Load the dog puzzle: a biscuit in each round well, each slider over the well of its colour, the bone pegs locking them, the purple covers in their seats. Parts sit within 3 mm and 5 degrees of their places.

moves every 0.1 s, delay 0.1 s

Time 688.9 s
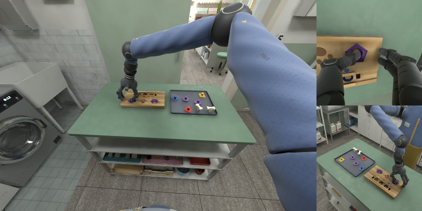C542 R441626410474597502404474506049t500464676i515535678m485535678e559511363

R498499498
R499490499500500500500
R501478500500500499500t500497501
R507466505500500496500t500500501
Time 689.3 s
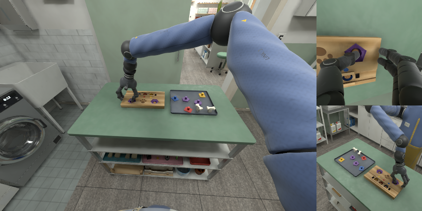C542 R441622410475597502403475506052t500461677i515535678m485535678e558509362

R515463510499500493500t500502500e487472490
R525471519499500492500e486475491
R534483525499500491500t500502499e489482493
R538491528500500491500e489489495
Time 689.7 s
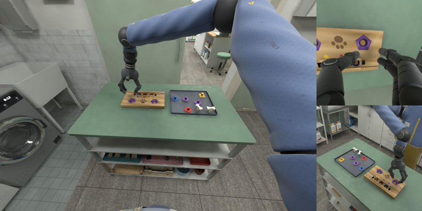C542 R452611418485599501401485507050t500462677i515535678m485535678e555499359

R538493528500500491500e487491496
R538493527500500491500e485493496
R535491525500500492500e485494497
R526488519500500494500
